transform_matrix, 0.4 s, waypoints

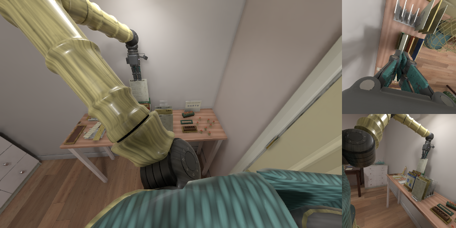R 357 -824 382, -2 13 -99, -15 98 13, 2. Head -85 41. Camera 58 -85 714, 7 -75 -66, -100 -9 0
matrix: -0.988 -0.152 -0.024 0.357 -0.154 0.979 0.132 -0.824 0.003 0.134 -0.991 0.382; gripper: 0.002
head: -1.482 0.716

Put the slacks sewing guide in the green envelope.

matrix: -0.988 -0.152 -0.027 0.355 -0.154 0.975 0.158 -0.814 0.003 0.160 -0.987 0.305; gripper: 0.000
head: -1.479 0.716
